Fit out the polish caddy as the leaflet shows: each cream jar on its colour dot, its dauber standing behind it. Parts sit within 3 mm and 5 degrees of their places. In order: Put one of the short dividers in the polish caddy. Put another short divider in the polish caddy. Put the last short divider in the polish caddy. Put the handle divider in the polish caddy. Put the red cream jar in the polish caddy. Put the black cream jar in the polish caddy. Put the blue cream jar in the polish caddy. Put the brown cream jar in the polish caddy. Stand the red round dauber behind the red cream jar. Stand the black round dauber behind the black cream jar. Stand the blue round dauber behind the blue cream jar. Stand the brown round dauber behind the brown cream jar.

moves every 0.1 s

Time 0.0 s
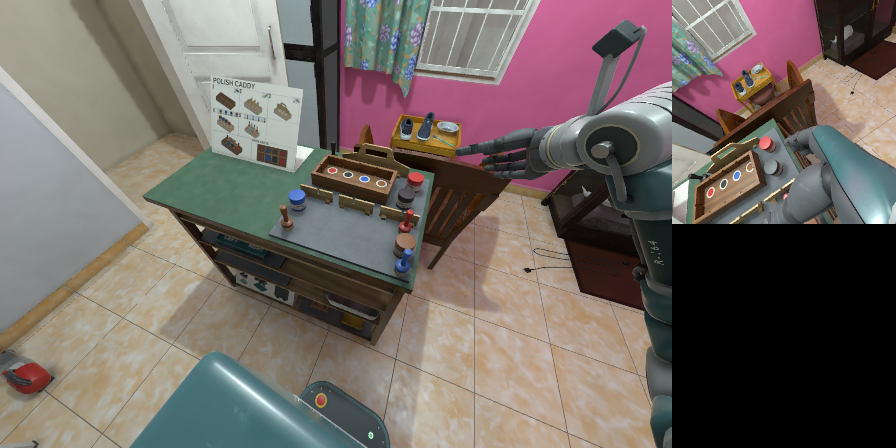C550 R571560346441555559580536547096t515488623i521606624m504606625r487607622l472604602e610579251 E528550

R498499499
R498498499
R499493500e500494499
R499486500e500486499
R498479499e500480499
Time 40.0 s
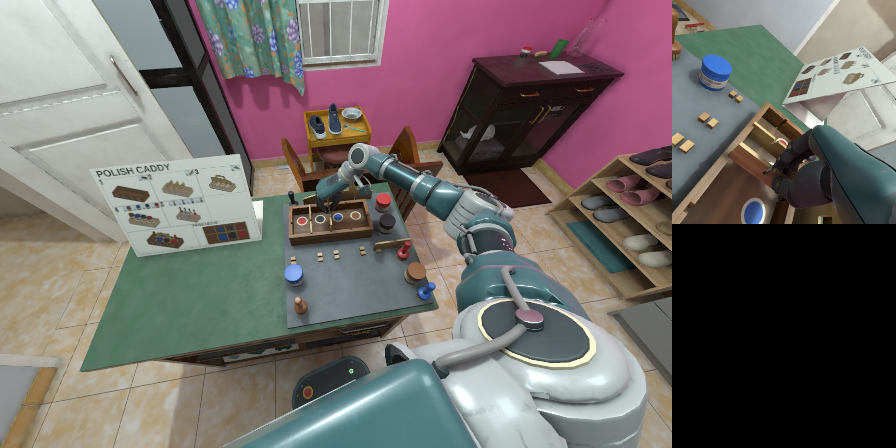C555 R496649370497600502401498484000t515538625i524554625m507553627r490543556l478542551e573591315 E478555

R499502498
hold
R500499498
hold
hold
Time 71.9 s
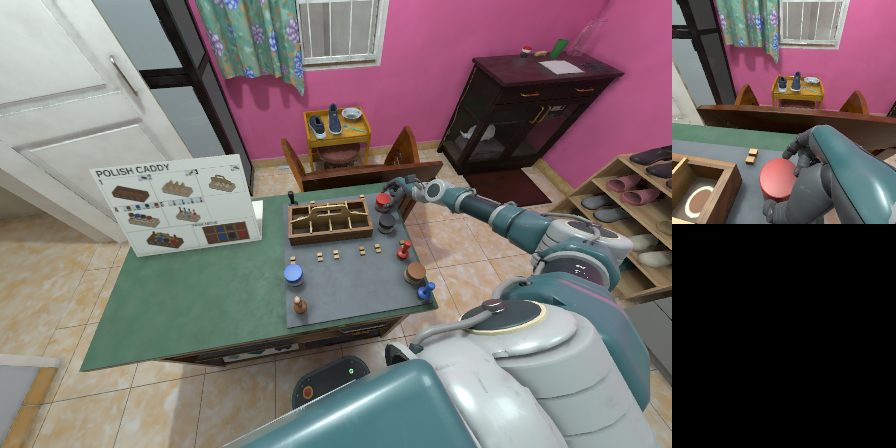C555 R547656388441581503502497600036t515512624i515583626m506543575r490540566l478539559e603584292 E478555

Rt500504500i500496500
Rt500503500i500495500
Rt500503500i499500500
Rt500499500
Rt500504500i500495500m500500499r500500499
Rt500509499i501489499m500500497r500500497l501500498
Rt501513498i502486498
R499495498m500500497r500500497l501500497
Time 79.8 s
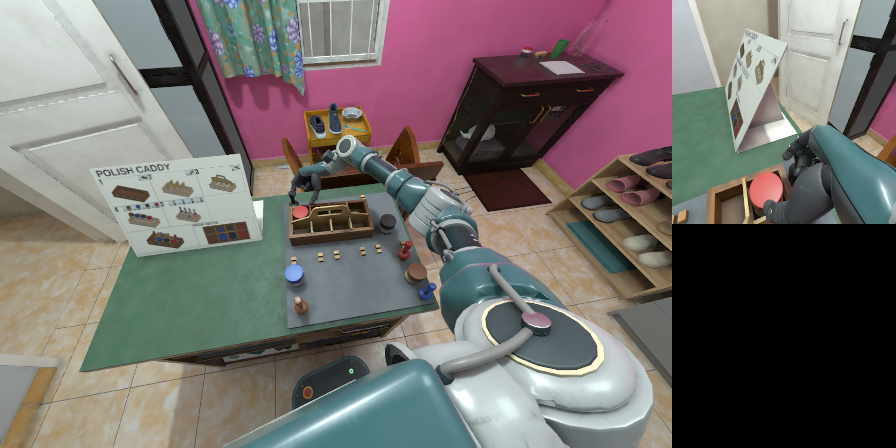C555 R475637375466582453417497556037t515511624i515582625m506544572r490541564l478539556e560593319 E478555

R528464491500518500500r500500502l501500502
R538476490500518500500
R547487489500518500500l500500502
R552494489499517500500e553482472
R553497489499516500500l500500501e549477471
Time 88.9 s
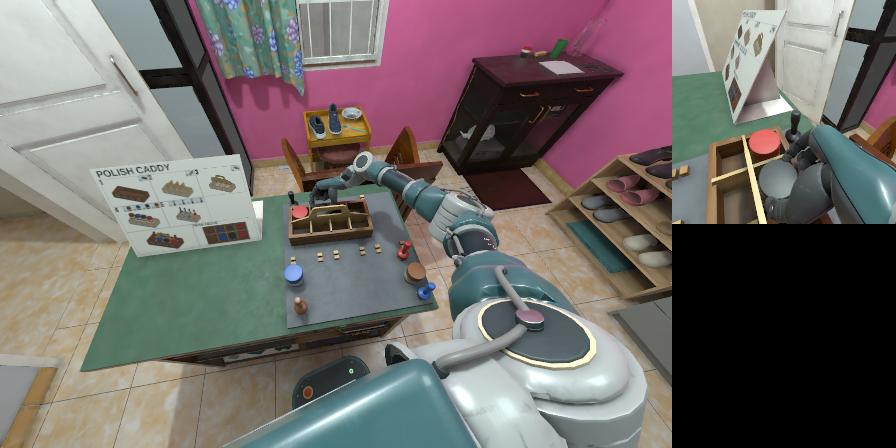C555 R488652373468583455417497555031t515515624i515577625m506545563r490542556l478542551e566594316 E478555

hold
hold
R500500498500499500500t501507499i501493499
R500500498500498500500t500501500i500500501
R499499499500498500500t500499500i500501500
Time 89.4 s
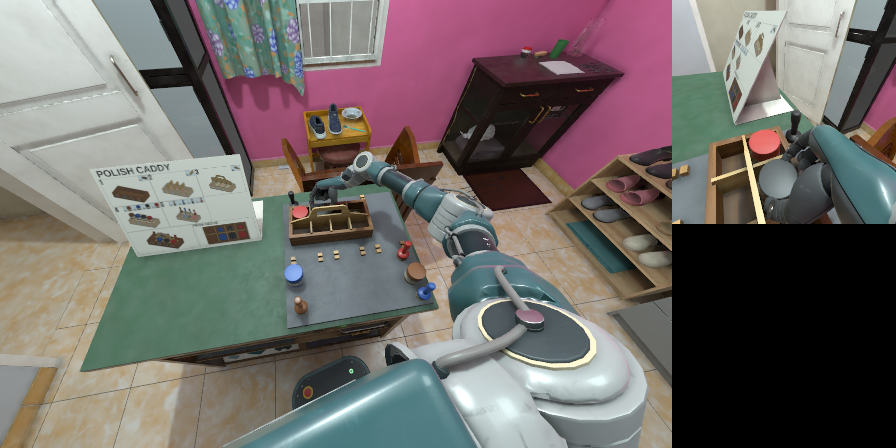C555 R488652373468583455416497554033t515514624i515579626m506545563r490542556l478542551e566594316 E478555

Rt500498500i500501500
Rt500498500i500502499
R500498498t500497500i500503500
hold
R500498499m500500501r500500501l500500501
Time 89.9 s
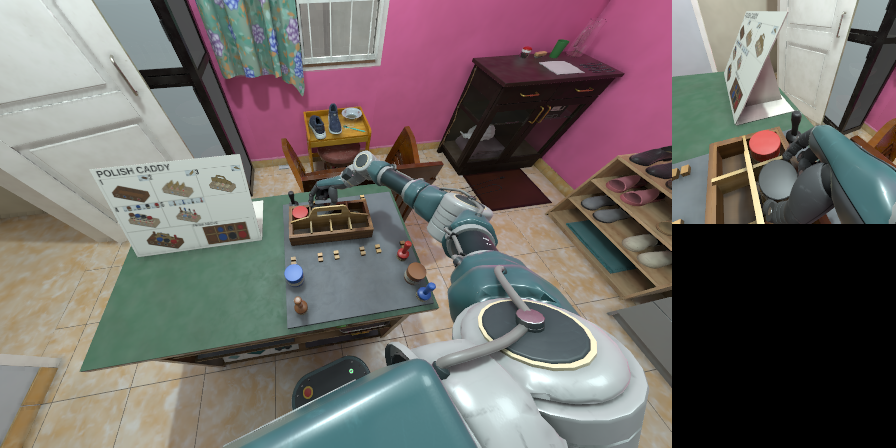C555 R488652373468583454415497553038t515511624i515582626m506545563r490542556l478542551e566594316 E478555

R501496501
R502493503
R503491504t499500500m500499503r500500502l500499501
R503490505m500499506r500500503l500500501
R503489506t500501500m500499507r500499503l501498503
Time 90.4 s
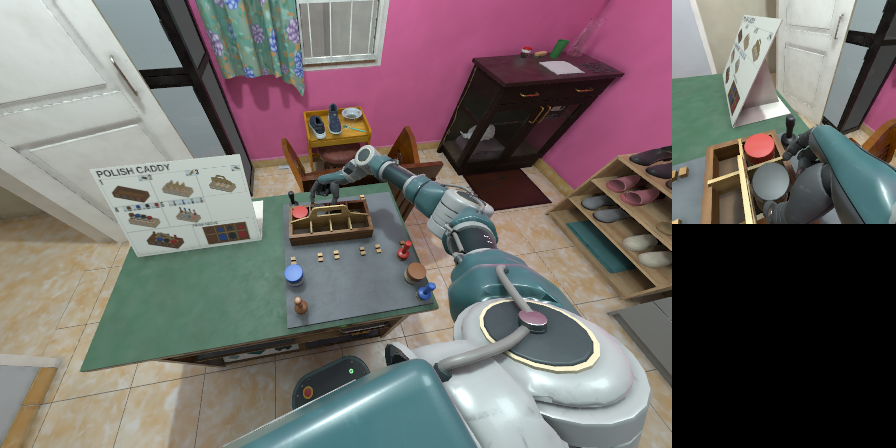C555 R489648376468583454416497553038t515510624i515582626m506544568r490542559l478541553e565592317 E478555

R503485506m500500506l501499503
R502471503500501500500m500500504r500500502
R500457498500502500500m500500503r500500502l500500502
R497452489500503499500r500500502
R494454480500503499500r500500502l500500502e526481497
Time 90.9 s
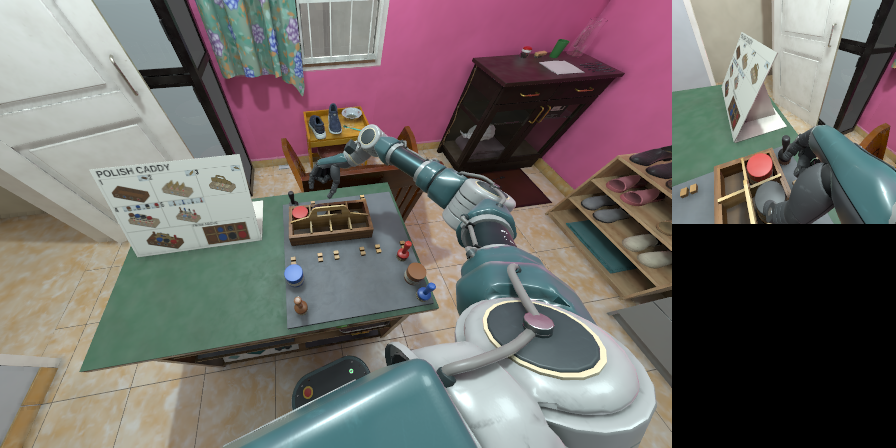C555 R489629375468584456417498556037t515511624i515582626m506543574r490541563l478540557e572586318 E478555

R490465467500504500500r500500502e529484493
R487476457500504500500r500500502l500500502
R485488451500503500500r500500502
R484496449500502500500
R483501448500502500500r500499501l501499501
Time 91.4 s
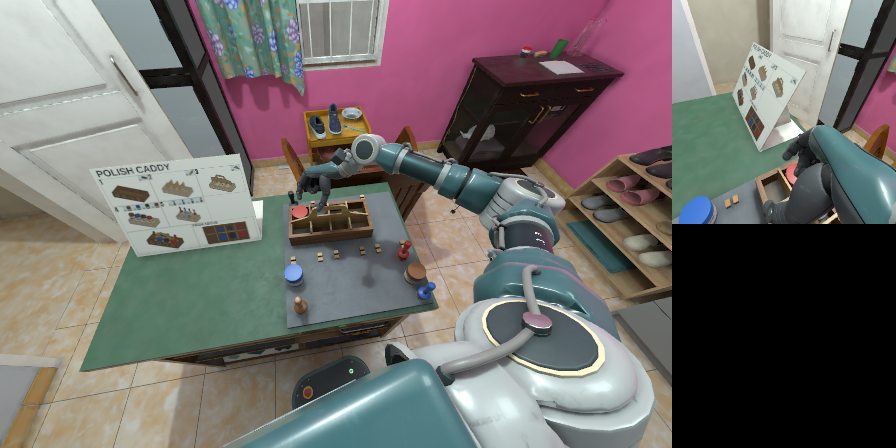C555 R482621352465584458421498561037t515511624i515582626m506543574r490541565l478540559e586580312 E478555

R484503448500503500500
R485510449500503500500
R485518452500503501500
R487528458500503500500
R488535463500503500500
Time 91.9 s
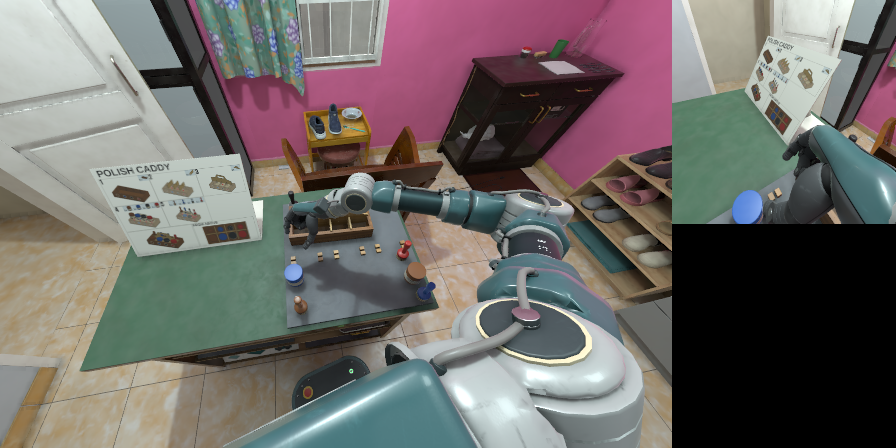C555 R475631328463584461425497566037t515511624i515582626m506543574r490540566l479539560e590583308 E478555

R490540468500503500500
R492542472500503500500
R494536478
R495526483500501500500e496513493
R497514491e498506497
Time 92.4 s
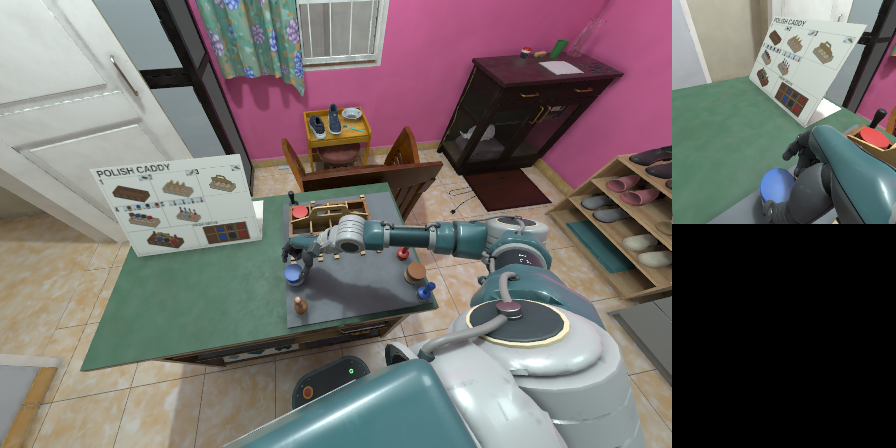C555 R471649316461584462427497568037t515511624i515582626m506543574r490540566l479539560e588594303 E478555

Re500501499
R500500499
hold
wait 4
R499500500
hold
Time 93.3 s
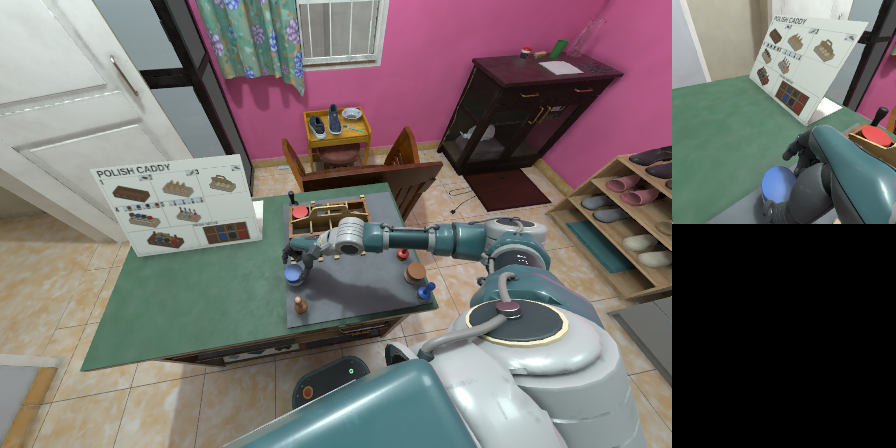C555 R471650316461584462427497568037t515511624i515582626m506543574r490540566l479539560e588595302 E478555

hold
hold
R499505498t500494500i500506500
R499511498
R499514499
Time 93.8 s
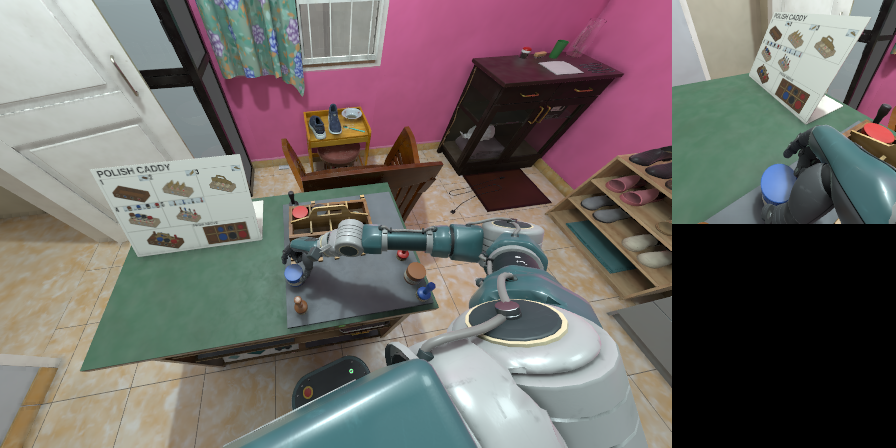C555 R471653316461584462427497568044t515506624i515587626m506543574r490540566l479539560e587596302 E478555

R500512499
R500508498
R499505498
hold
hold
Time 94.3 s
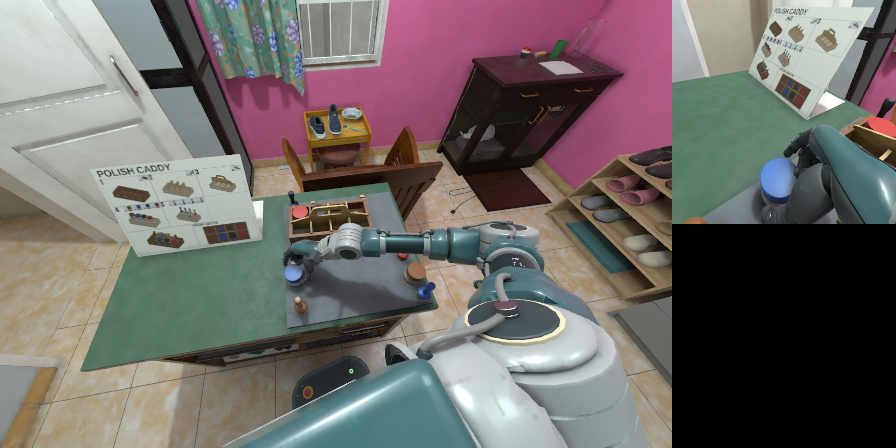C555 R471656316461584462427497568046t515505624i515588626m506543574r490540566l479539560e586597302 E478555

hold
Rt500506500i500496500
hold
Rt500506500
Rt500505500i500496500
Ri500496500
Rt500503500i500496500
Rt500503500i500495500
Rt500503500i501500500
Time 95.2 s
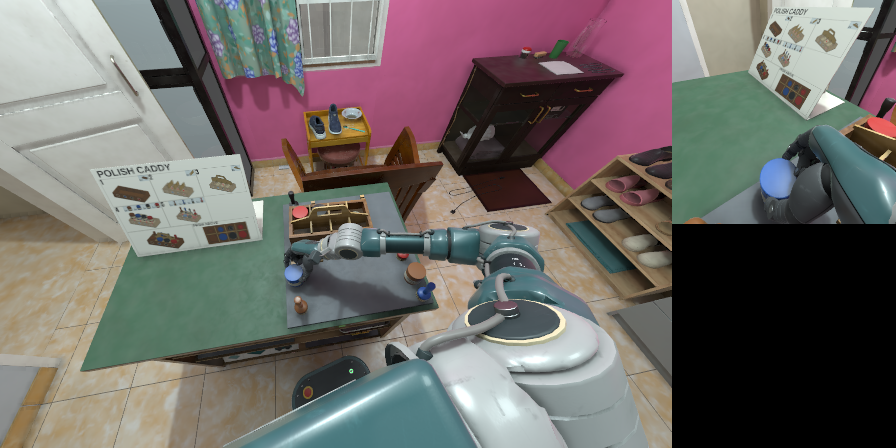C555 R471656316461584462427497569032t515515624i515580626m506543574r490540566l479539559e586597302 E478555

Rt500499500i500501500
Rt501504500i501495500l500500499
Rt501509499i501489499m500500497r500500497l500500498
Rt501513498i501486498l501500497
R500497499m500500497r500500497
R500491498t501513498i501486498m500500497r500500497l501501497
R501479502501499500500m500500497r500500497
R504465509501497500500m500500497r500500497l500500498
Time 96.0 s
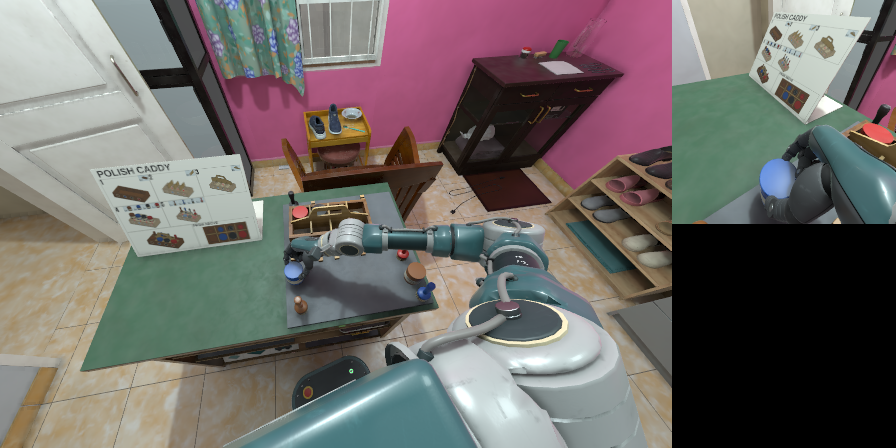C555 R472650317462584462426497568030t515516624i515578625m506544568r490540561l479540555e587596302 E478555

R507455515500495500500m500500497r500500497l500500498
R508451517499494500500
R509450517500494500500m500500497r500501498l500501498
R509450517500494500500
R511454521500494500500
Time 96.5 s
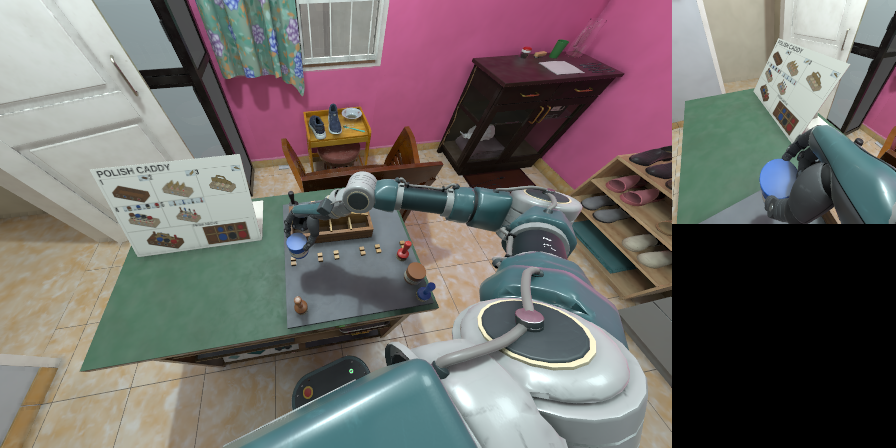C555 R477624327466584458420497559030t515516624i515578625m506544564r490541558l479540552e591581308 E478555

R513459527500493500500t500514498m500501498r499501499l500501499
R517467533499493500500
R520476538499493500500
R523486542500493500500t501514498r500501499l500501499
R524493544500493500500
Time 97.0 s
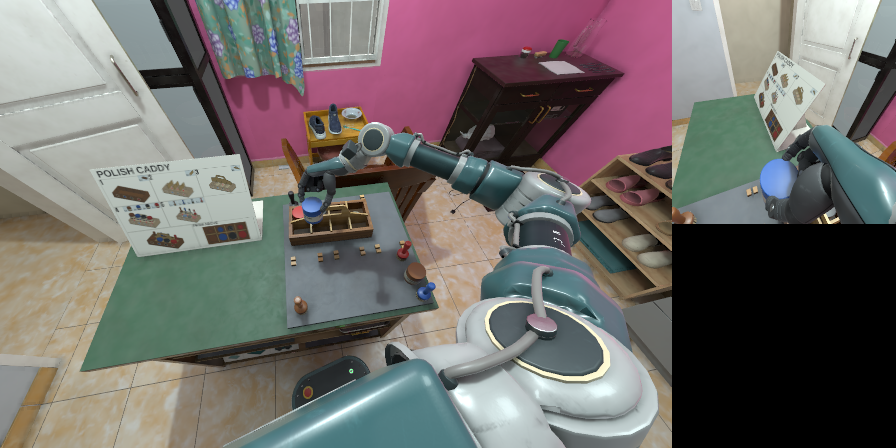C555 R488611347472584454413497549031t514516624i515578625m506545563r490542557l478542551e591575311 E478555

R524498544500494500500e487501510
R524500544500494500500e483499513
R524505543500494500500
R522514541501493500500
R518527533501492499500
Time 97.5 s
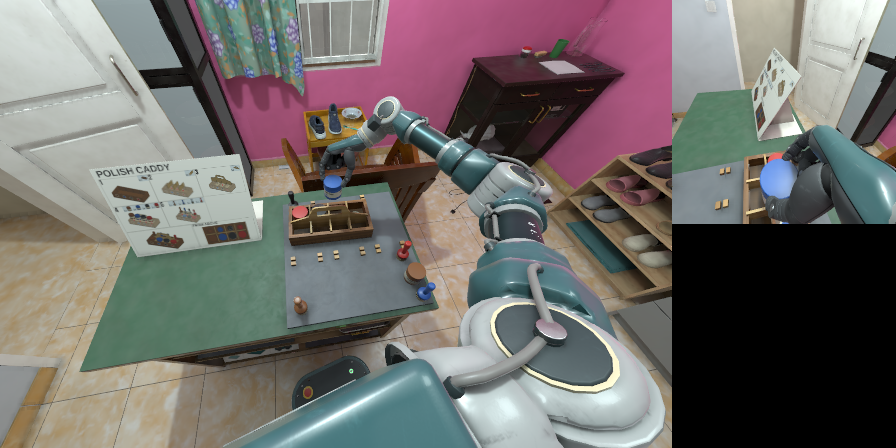C555 R501615371477584450407497537031t514516624i515578625m506545563r490542556l478542551e580576317 E478555

R512539522500492499500
R506545511500493499500
R502544502501495499500
R500534498501496499500
R500522497
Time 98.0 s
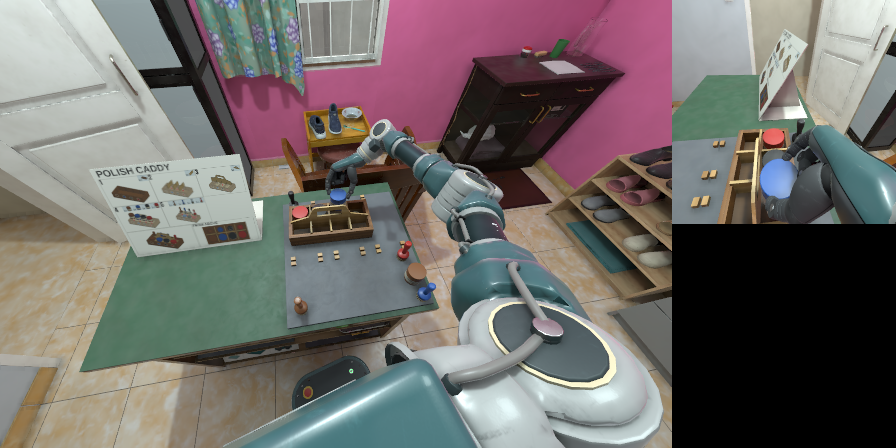C555 R504636375483584448404498527031t514516624i515578625m506545563r490542556l478542551e566584321 E478555

R499511499
hold
hold
hold
Rt502514498r500501499
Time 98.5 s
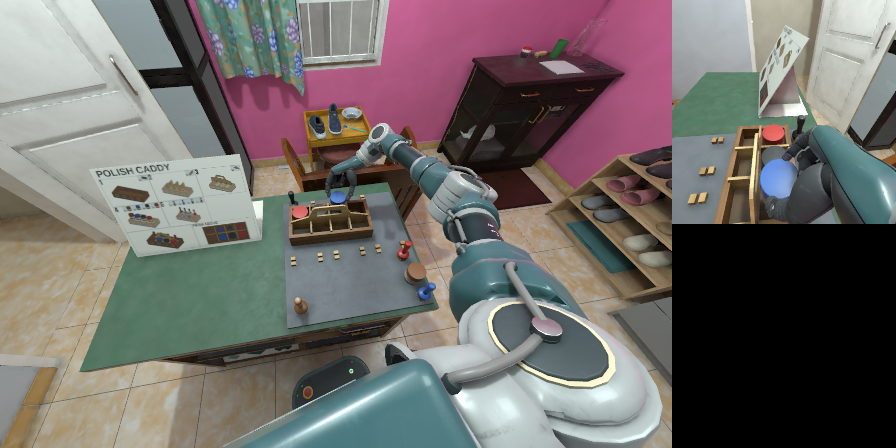C555 R504638376483584448404498527031t514516624i515578625m506545563r490542556l478542551e564585321 E478555

hold
hold
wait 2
R499498497
hold
hold
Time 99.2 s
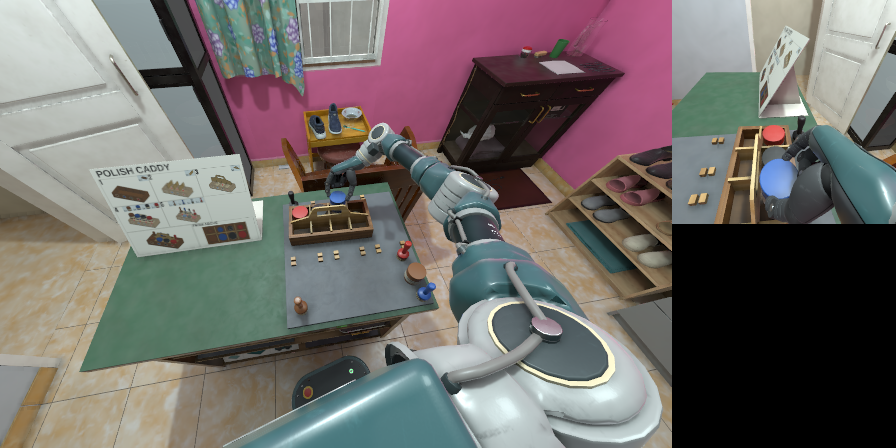C555 R504638375483584448404498527031t515516624i515578625m506545563r490543555l478542551e565585321 E478555

hold
R500502497501498500500
R500505496501496500500
R500507496
R499507497
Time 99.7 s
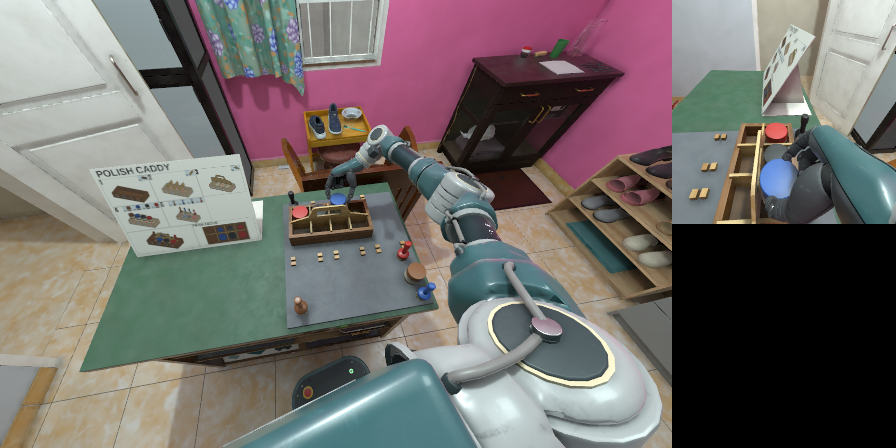C555 R504641375485584448403498524031t515516624i515578625m506545563r490543555l478542551e563585321 E478555

R500511498
R500514498
R500517498500503499500e494503500
R500517498500508499500
R502513498501513500500
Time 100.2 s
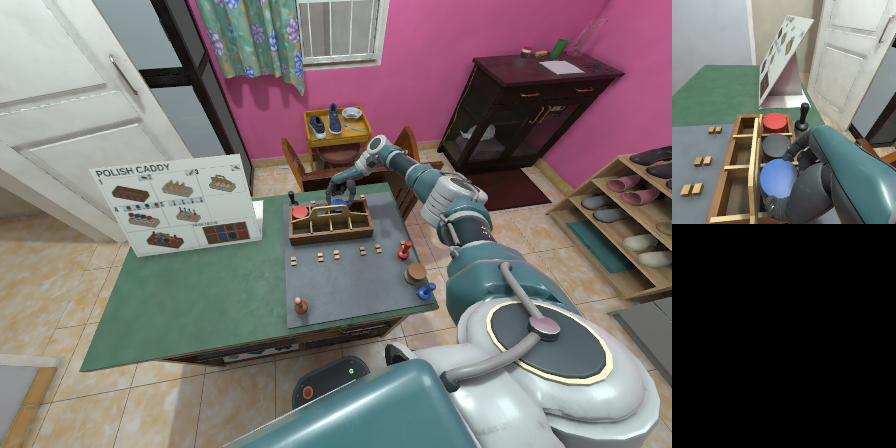C555 R504649375483584449404499529031t515516624i515578625m506545563r490543555l478542551e562588320 E478555

R501509497501516500500
R501506497500515500500
R500504497500511500500
R500501498500506500500
R499500499
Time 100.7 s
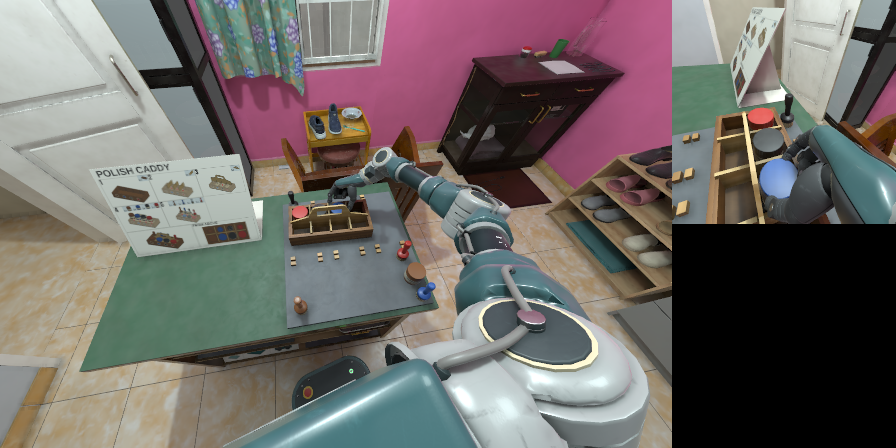C555 R504652375472584454413498549031t515516624i515578625m506545563r490543555l478542551e572591315 E478555

hold
hold
hold
R500500498501499500500t501510499i501490499
R500500498501498500500t500503500i500497500
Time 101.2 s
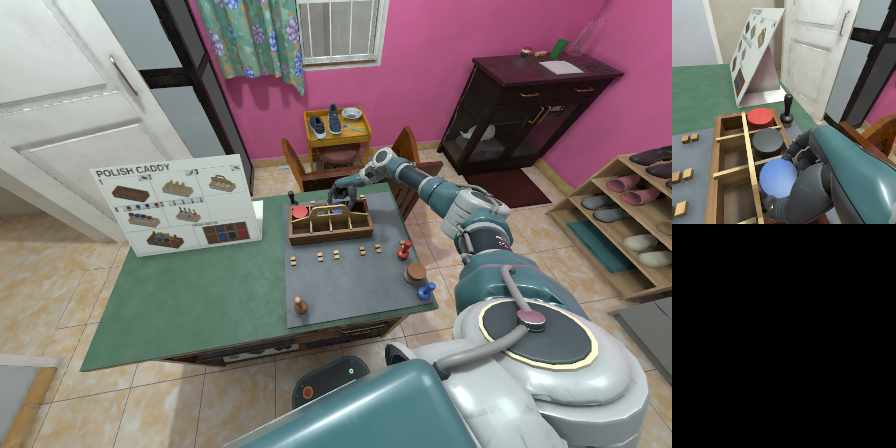C555 R504653375472585454413498549031t516516624i515579625m506545563r490543555l478542551e572591315 E478555

Rt500499500i500501500
Rt500499500i500501500
R499499498t499498500i500502500
Rt499497500i500502500
R500498499t499497500i500502500
Rt499496500i500502500
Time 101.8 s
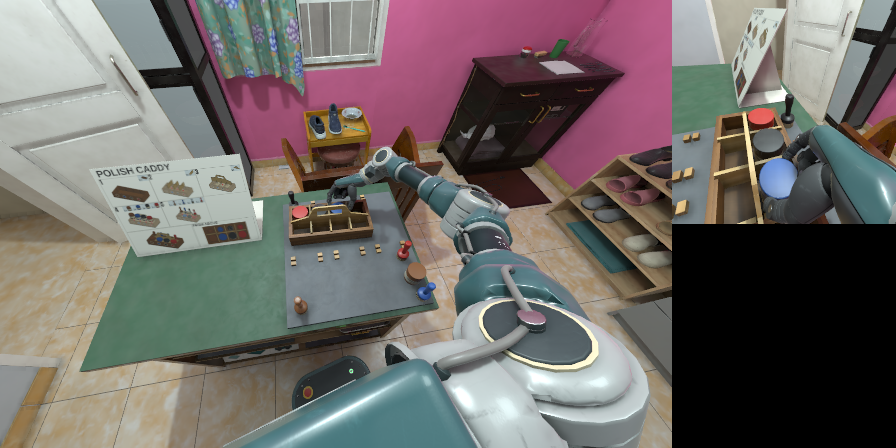C555 R504652375473585454412498548035t516514624i515582625m506545563r490543555l478542551e571591316 E478555

R501496501
R502493503t499496500
R503491504
R502491504t499500500i500499500m500499505r500499502l500499501
R502489506t500501500m500499506r500498506l501497503
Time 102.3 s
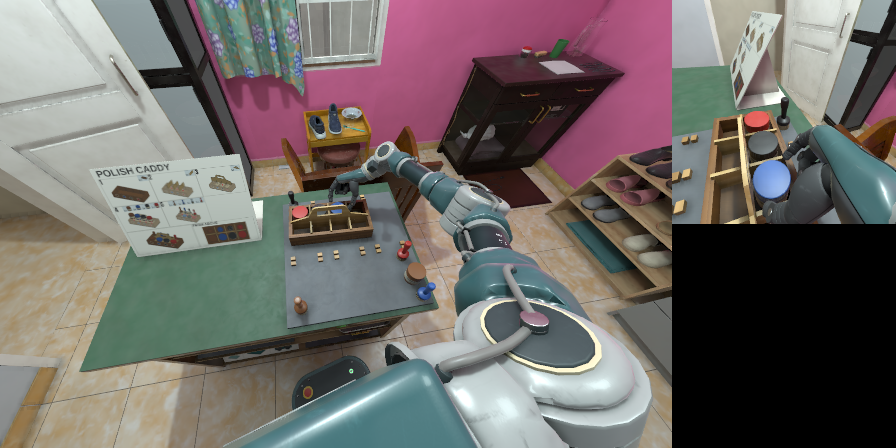C555 R506649378473585454412498548038t515510624i515582625m506544565r490542557l478542551e571589316 E478555

R504485506m500501507r500499504l500499504
R510476495500502500500t500501500m500500506r500499507l500499503
R517467482500504500500m500500505l500500502e541484486
R525466471500506500500r500499505l501498503
R529472465500506500500m500500502r500500502l501498503
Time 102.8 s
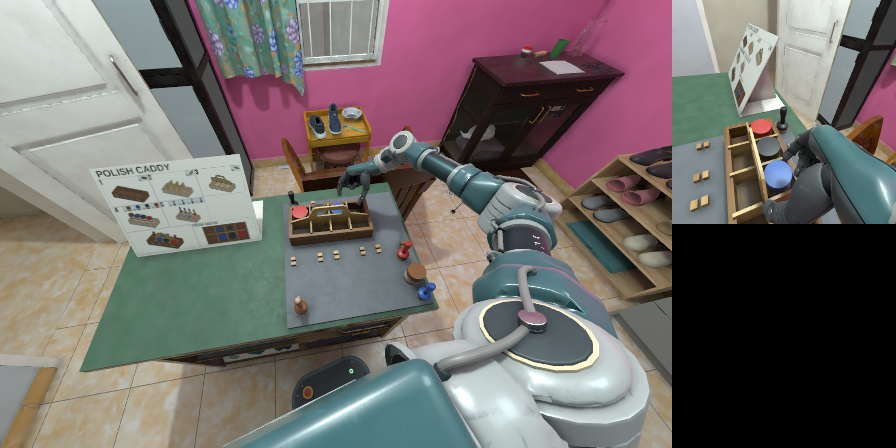C555 R515635371470585456416498554037t515511624i515582625m506544573r490540565l479539557e586582311 E478555

R531482462500506500500r500500501l501499503
R532490462500506500500
R534496461500505500500
R535499460500505500500l500501501
R535501460500505500500
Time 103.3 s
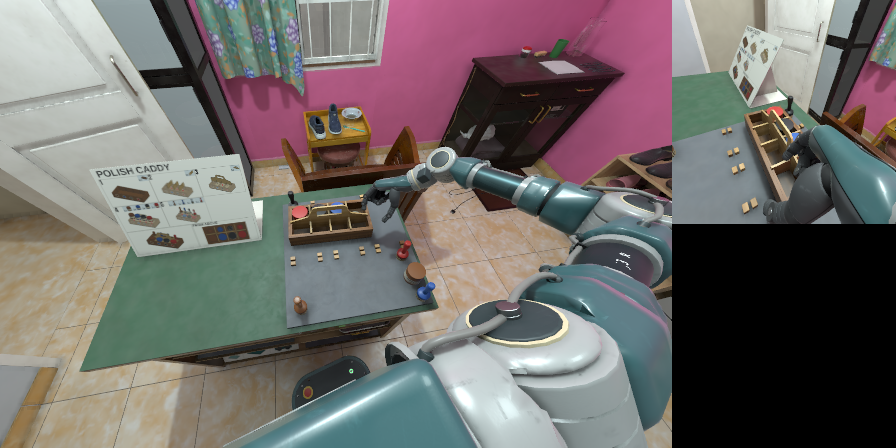C555 R533631350466585461422498562037t515511624i515582625m506544574r490540566l479539559e609568292 E478555

R534502460500505500500
R534506461500505500500
R533510462500505500500
R530514466500505500500
R527517469500505500500e504482487
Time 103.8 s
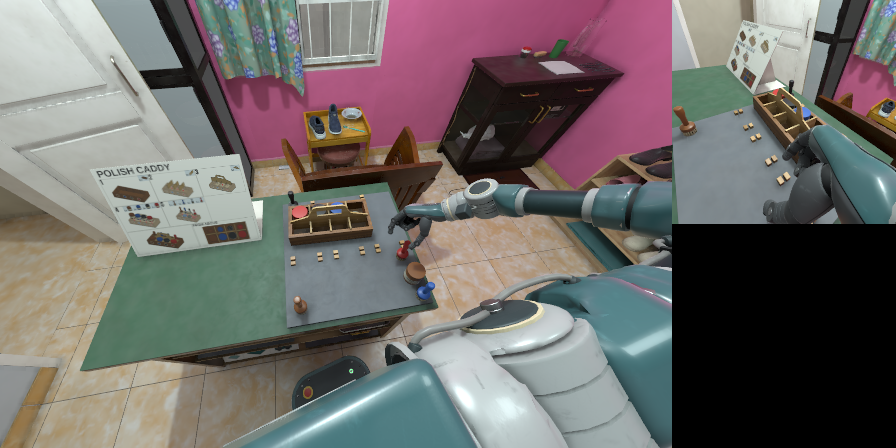C555 R550637332463586465428498570037t515511624i515582625m506544574r490540566l479539559e617545280 E478555

R523517473500504500500e505496486
R518515479500503500500e506504485
R515515482500502500500e507509483
R514515482500502500500e507511482
R514515481500503500500e505510485
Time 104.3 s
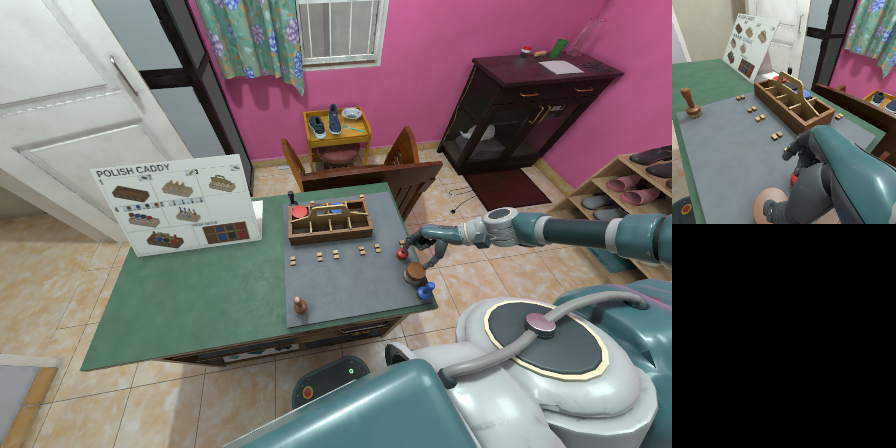C555 R560645321460586467432497574037t515511624i515582625m506544574r490540566l479539559e620546271 E478555

R514515481e505508485
R509511487500502499500e503508490
R503504494
hold
R499500499
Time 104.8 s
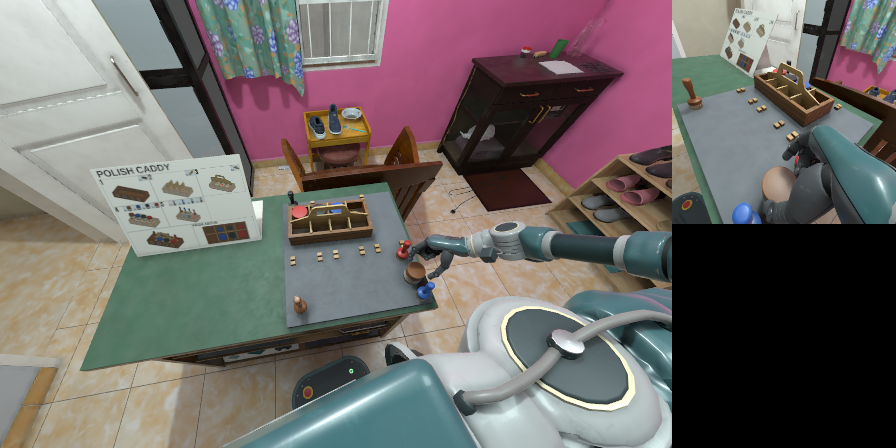C555 R563649317460586468434497575037t515511624i515582625m506544574r490540566l479539559e621549266 E478555

hold
hold
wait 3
R499500500
hold
R499499500
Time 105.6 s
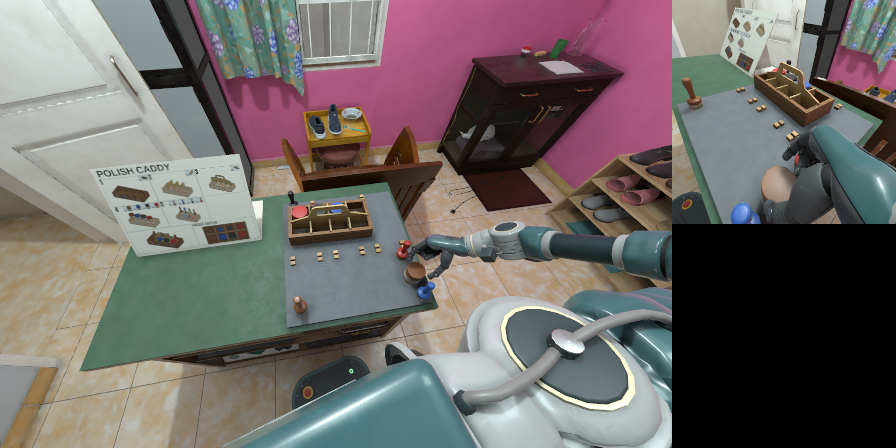C555 R563649317460586468434497575037t515511624i515582625m506544574r490540566l479539559e621549266 E478555

hold
hold
R499506500t500496500i500504500
R499512501t500494500i500506500
R499513501
R499511500i500503500
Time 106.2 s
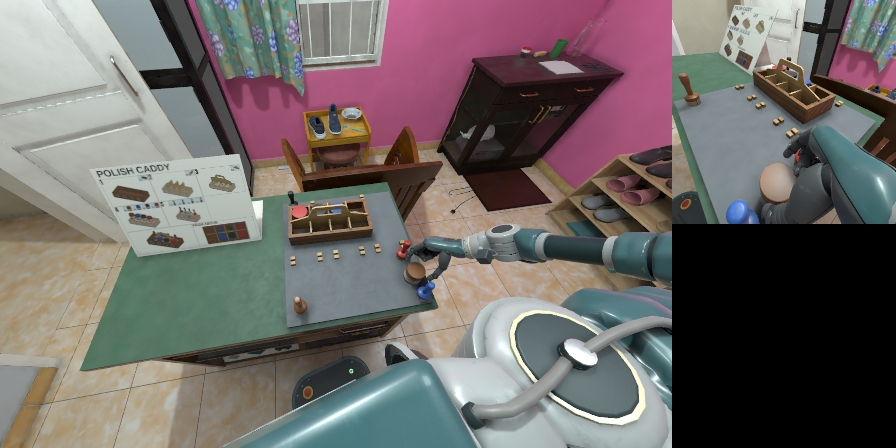C555 R563653318460586468434497575044t515506624i515587625m506544574r490540566l479539559e621552268 E478555

R499508499
R499505499500500500500
hold
hold
hold
Rt500505500i500496500
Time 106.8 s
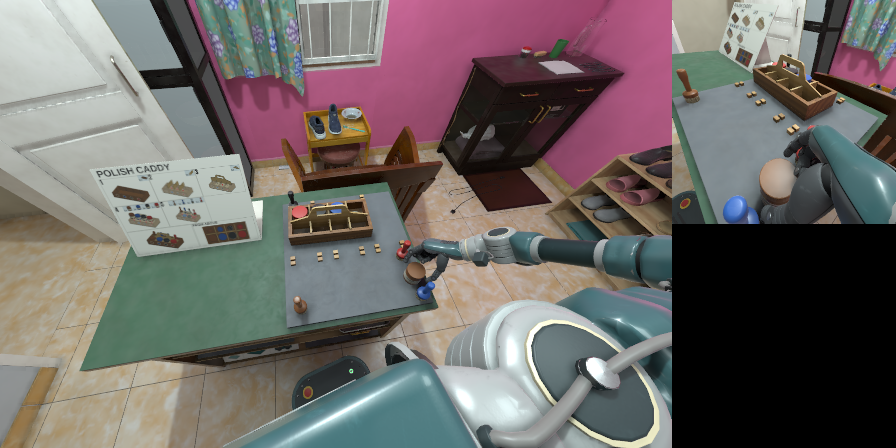C555 R563656318460586468434497575046t515505624i515588626m506544574r490540566l479539559e621554269 E478555

hold
Rt500505500i500496500
Rt500504500i500495500
Rt500504500
Ri500495500
Rt500503500i500495500
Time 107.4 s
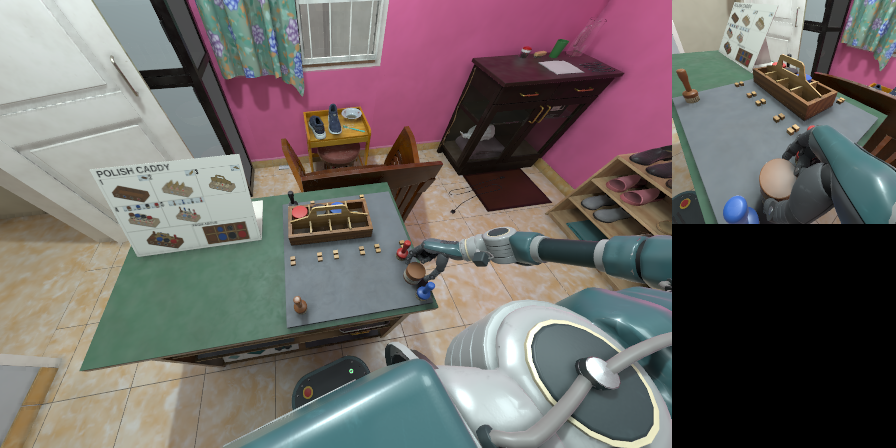C555 R563656318460586468434497575034t515513624i515580626m506544574r490540566l479539559e621554269 E478555

Rt500503500i500500499
Rt500504500i500501500
Ri500495500
Rt501508499i501489499m500500497r500500498l500500498
Rt501512498i502485498r500500497
R499496499m500500497l501500497
R499491499t501514498i501486498m500500497r500500497
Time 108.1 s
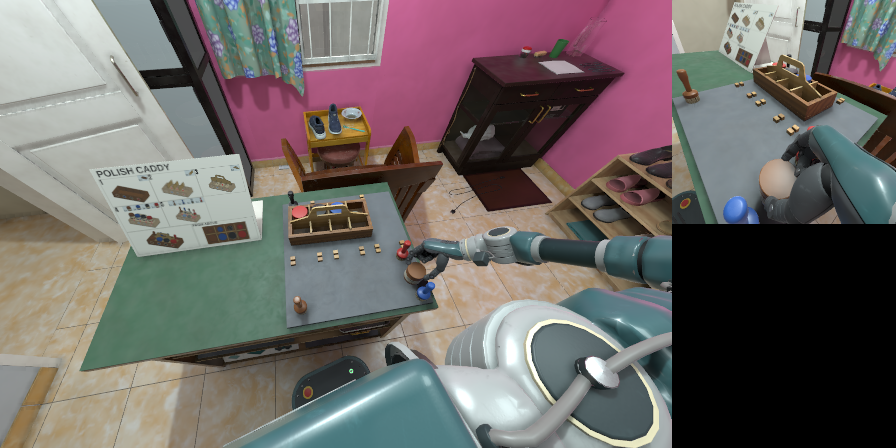C555 R563655318460586468434497575031t515515624i516578625m506544571r490540563l479539557e621554268 E478555

R499478499500498500500m500500497r500500497l501501498
R498463499500495500500m500500497l500500498
R496453503500493500500m500500497r500500497l500500498
R492451510500491500500
R485458520500490500500m500500497r500501497l500501498
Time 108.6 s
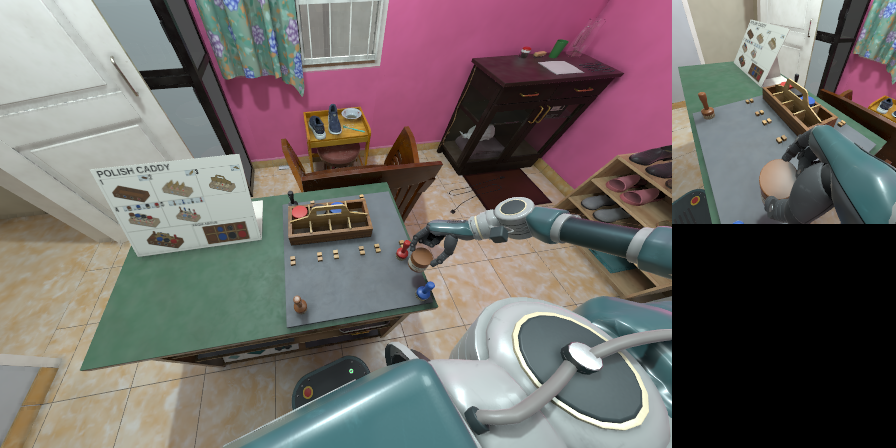C555 R561634321464586464426497567031t515515624i515578625m506544566r490540559l479540554e622549261 E478555

R477470530499489500500
R471482538499490501500m500500497l500501498
R468491542500491501500m500501498r499501498
R468497542500492500500
R468499542500492500500
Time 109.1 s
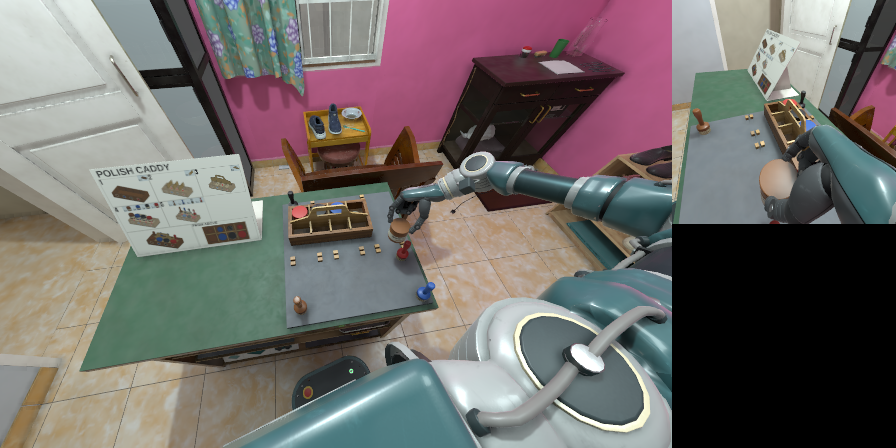C555 R546628341471585457415498553031t515515624i515578625m506545563r490542556l478541552e616553282 E478555

R469499541501492500500r500502499l500501499
R469498540501492500500e468506549
R469499540501493500500e463504548
R469498541501493500500
R469500541501492499500
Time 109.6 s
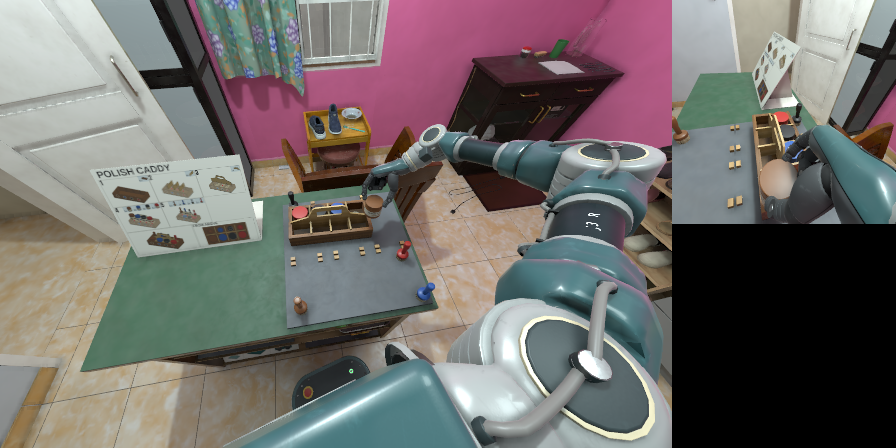C555 R530628364477586454408497540031t515515624i515578625m506545563r490543556l478542551e598558308 E478555

R469501541501492499500e449521539
R474509534500492500500e448529531
R482522521500492500500e451532523
R491525510501494500500
R497519502
